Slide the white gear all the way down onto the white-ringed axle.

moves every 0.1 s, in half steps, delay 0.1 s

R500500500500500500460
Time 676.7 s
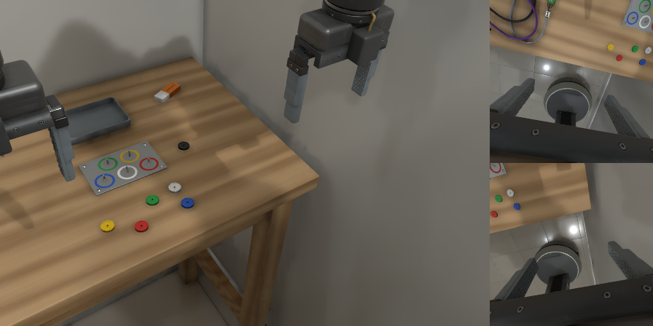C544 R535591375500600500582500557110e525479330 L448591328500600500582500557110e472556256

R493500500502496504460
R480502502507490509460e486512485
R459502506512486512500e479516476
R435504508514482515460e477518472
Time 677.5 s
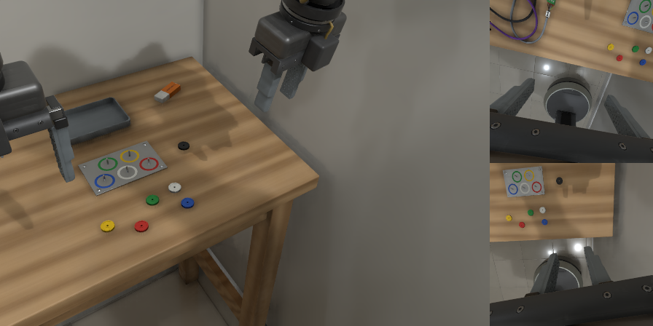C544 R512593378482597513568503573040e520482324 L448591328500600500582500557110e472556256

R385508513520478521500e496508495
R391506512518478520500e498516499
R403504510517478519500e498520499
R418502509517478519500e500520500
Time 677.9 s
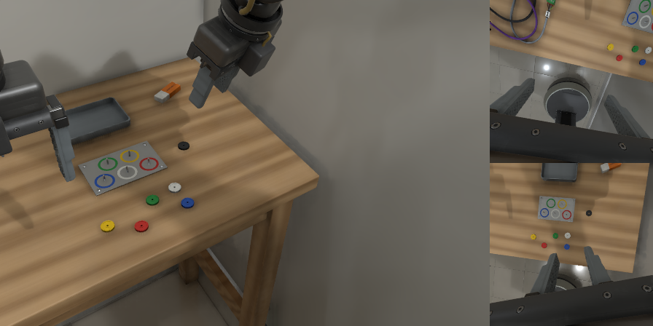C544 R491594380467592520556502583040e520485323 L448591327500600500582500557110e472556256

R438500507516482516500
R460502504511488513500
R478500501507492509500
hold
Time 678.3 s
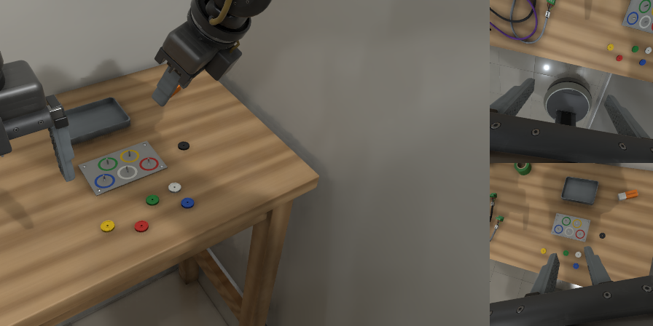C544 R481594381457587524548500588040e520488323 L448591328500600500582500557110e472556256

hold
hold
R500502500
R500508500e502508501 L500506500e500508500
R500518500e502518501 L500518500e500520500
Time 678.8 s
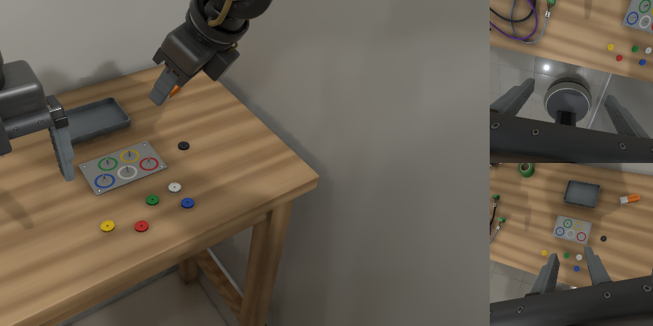C544 R481595381456587524547500588040e520489323 L448591328500600500582500557110e472556256

R500532500e500532500 L500534500e500534500
R500544500e500544500 L500546500e501544498
R500556500e502556501 L500556500e501548498
R500558500e502556501 L500556500e501550498
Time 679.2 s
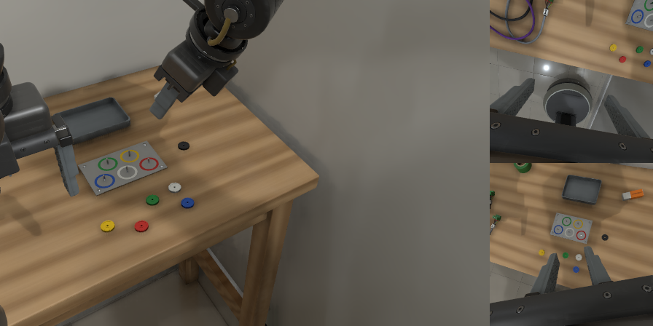C544 R481603381456587524547500588040e520496323 L448600328500600500582500557110e472564256

R502554501e502554501 L500554500e499550497
R500548500e500550500 L501548498e500548500
R501546498e500548500 L501546498e501546498
R501542498e500544500 L500542500e500544500
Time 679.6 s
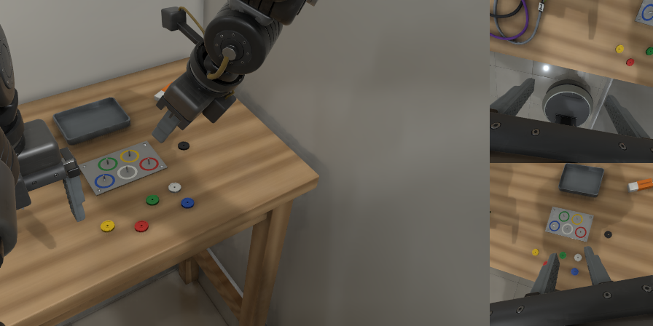C544 R481613381456587524547500588040e520507323 L448610327500600500582500557110e472573256

R500544500e500544500 L500544500e500546500
R500546500e500548500 L500548500e500548500
R500548500e500548500 L500548500e500548500
R500546500e500546500 L500546500e500546500
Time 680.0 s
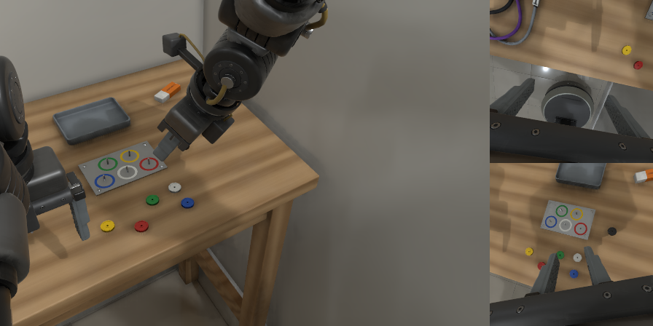C544 R481622381456587524547500588040e520516323 L448619328500600500582500557110e472582256

R500544500e500546500 L500544500e500546500
R500546500e500546500 L501546498e500546500
R501544498e500546500 L501544498e500546500
R500538500e498540499 L500538500e499544502
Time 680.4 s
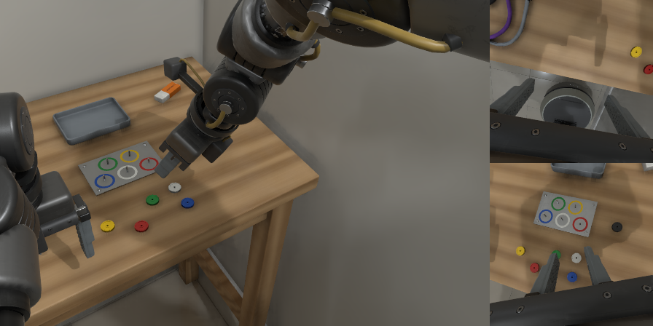C544 R481631381456587524547500588040e520525323 L448628327500600500582500557110e472591256

R500526500e498528499 L500526500e500538504
R500514500e498516499 L500514500e501524503
hold
hold
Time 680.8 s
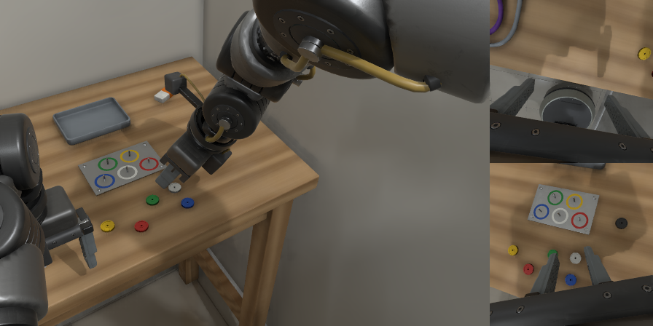C544 R481635381456587524547500588040e520528323 L448631328500600500582500557110e472596256

hold
hold
R500502500
R500506500500500500492
R501514503
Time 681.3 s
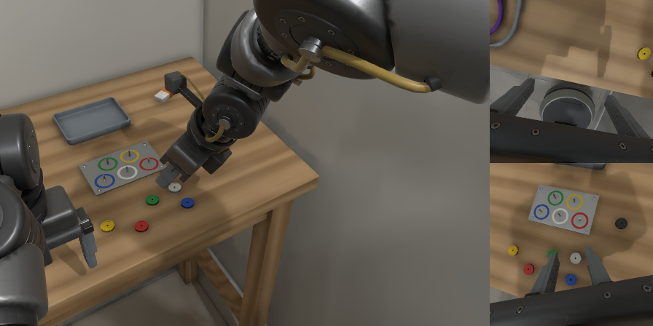C544 R481635381456587524547500588040e520529323 L448631328500600500582500557110e472596256

R500524504e503526502
R501532505e503536499
R500530504e500538496
R499524502
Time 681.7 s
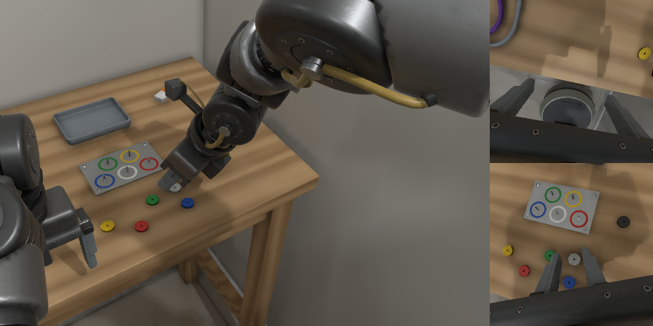C544 R481640382456587524547500588032e520535323 L448631327500600500582500557110e472596256

R500514500
hold
hold
hold
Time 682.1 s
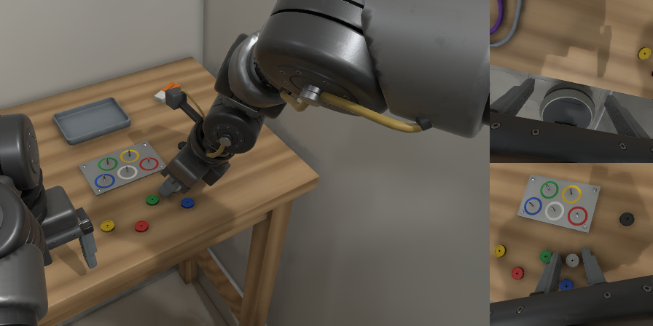C544 R481642382456587524547500588032e521537323 L448631327500600500582500557110e472596256

hold
R500500500500500500468
hold
R500500500
hold
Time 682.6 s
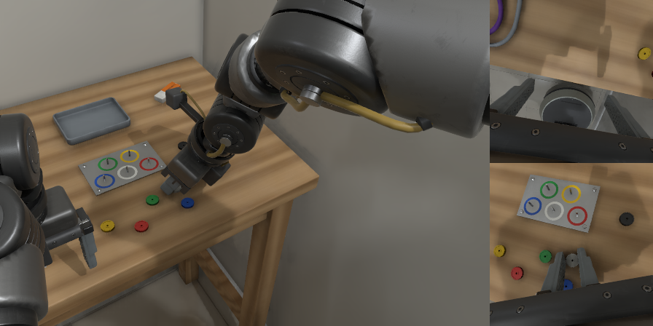C544 R481642382456587524547500588020e521537323 L448631327500600500582500557110e472596256

R500496500
R498486499
R492472502
R480454507e498466503
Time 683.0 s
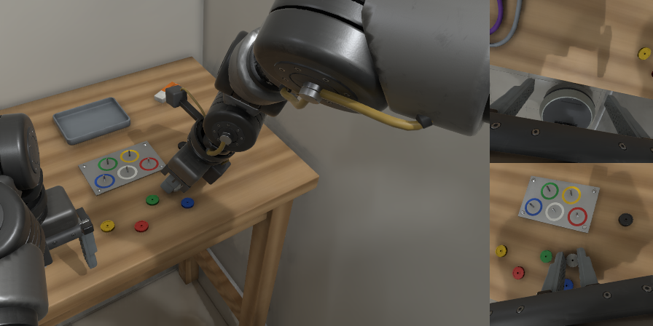C544 R481640382456587524547500588020e520535322 L448632328500600500582500557110e472596256

R461446514
R440458522
R426480526e510536506
R428498527e519562516
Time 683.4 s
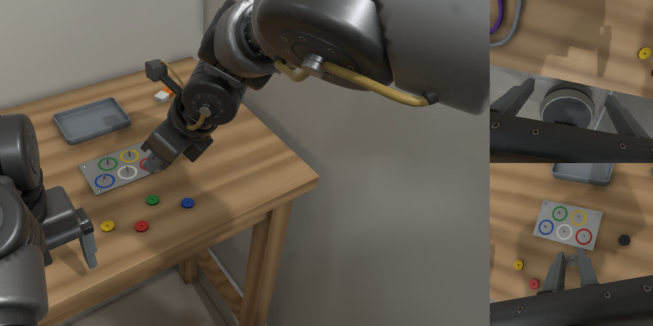C544 R470632386456587524547500588020e521534324 L448631327500600500582500557110e472596256

R441510521e527574521
R458520517
R474526508
R488524504
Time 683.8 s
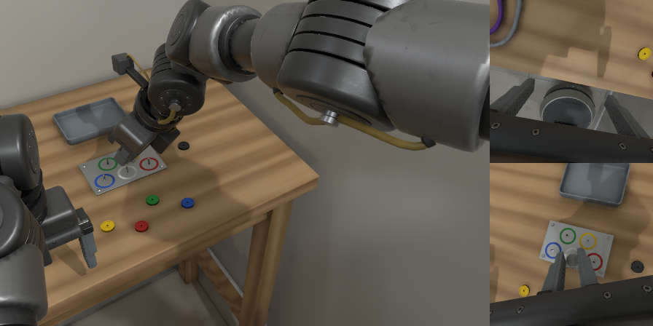C544 R461635389456587524547500588020e528547329 L448632327500600500582500557110e472596256

R496516502
hold
hold
hold
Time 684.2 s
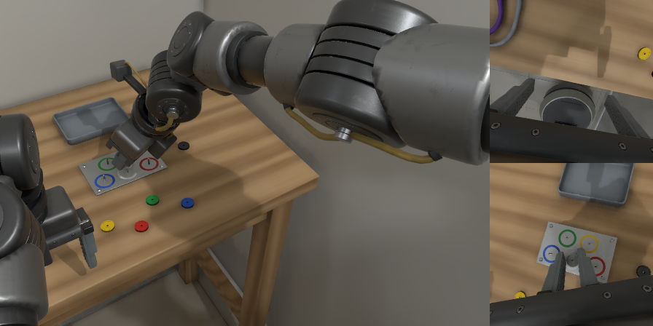C544 R460637390456587524547500588020e530551331 L448632327500600500582500557110e472596256

R499502497e504510500
R498504496
hold
hold
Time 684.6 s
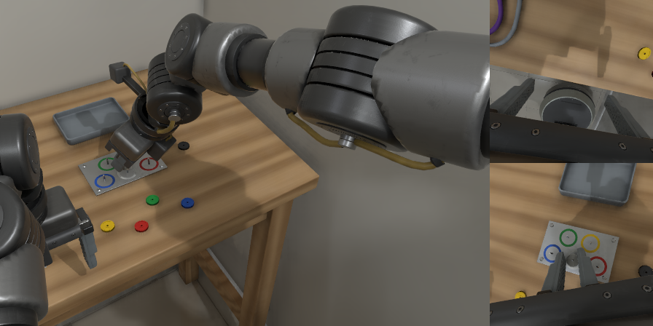C544 R460637389456587524547500588020e531553331 L448632327500600500582500557110e472596256

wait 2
R501500503
R501502503
R502506501
R500508500
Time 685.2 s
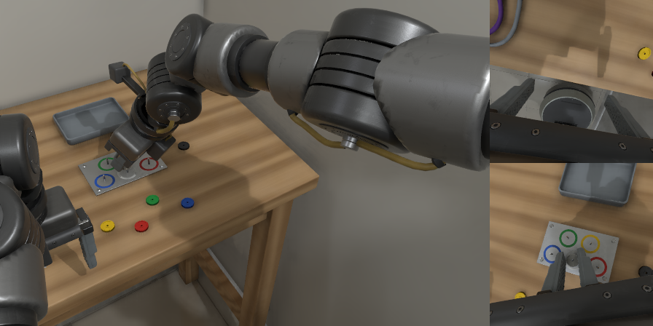C544 R460638390456587524547500588020e532554332 L448631327500600500582500557110e472596256

R499510497
R498512499
R500514500
R500510500
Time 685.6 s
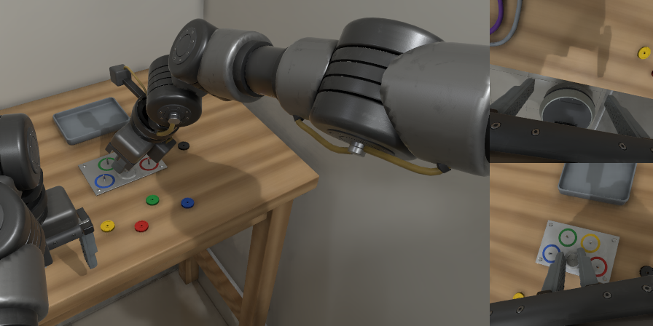C544 R460639389456587524547500588020e535558333 L448631327500600500582500557110e472596256

R500508500
R500508500
R500508500
R500506500
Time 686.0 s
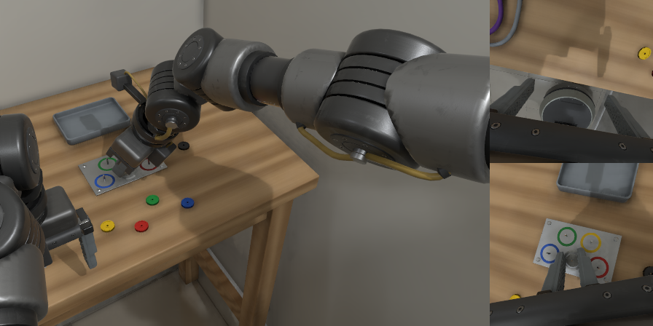C544 R460641389456587524547500588020e536560333 L448631327500600500582500557110e472596256

hold
hold
hold
R500502500500500500515
hold
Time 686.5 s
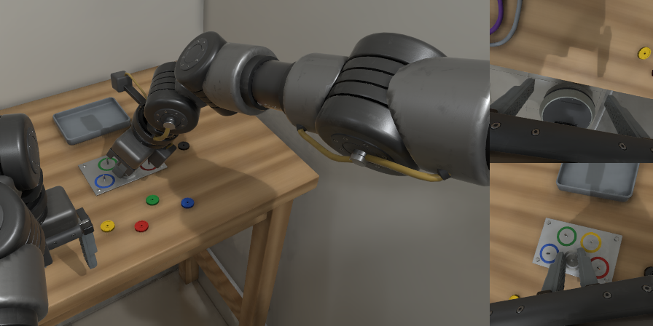C544 R460641389456587524547500588020e537560333 L448631327500600500582500557110e472596256

hold
hold
hold
hold
R498496499
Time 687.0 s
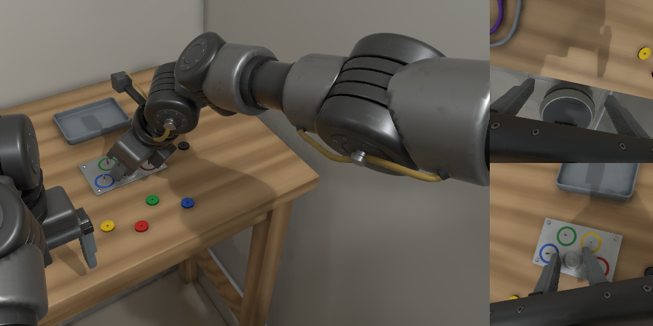C544 R460641389456587524547500588035e537560333 L448631327500600500582500557110e472596256

R498486499
R498472499e472458493
R500452500e443428475
R500430500
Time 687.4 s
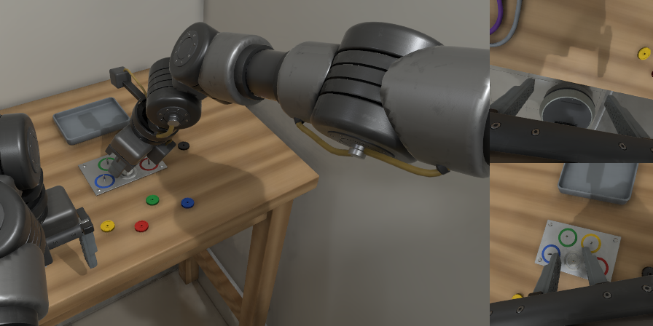C544 R460635389456586524547500588035e531553331 L448632328500600500582500557110e472596256

R502414501
R503420499
R503438499
R501464498
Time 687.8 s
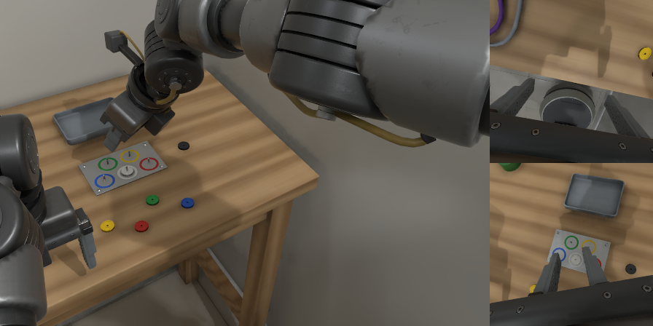C544 R460622389455586524547500588035e522538324 L448631327500600500582500557110e472596256

hold
hold
hold
hold
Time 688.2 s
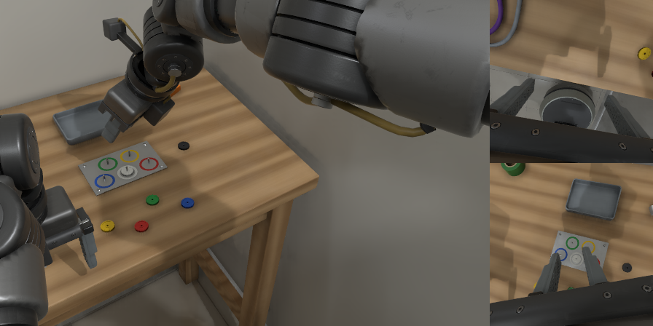C544 R460620389456586524547500588035e521537324 L448632327500600500582500557110e472596256

hold
hold
R500500500
hold
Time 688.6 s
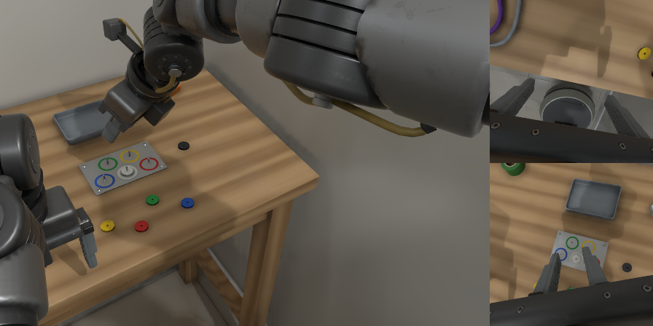C544 R460620389456587524547500588035e521537324 L448631327500600500582500557110e472596256

hold
hold
hold
hold
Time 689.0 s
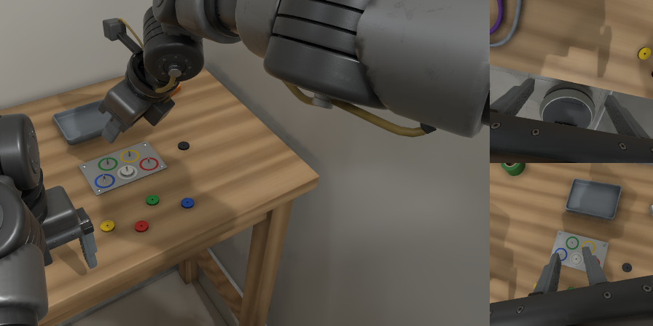C544 R460620389456587524547500588035e521537324 L448632327500600500582500557110e472596256

done
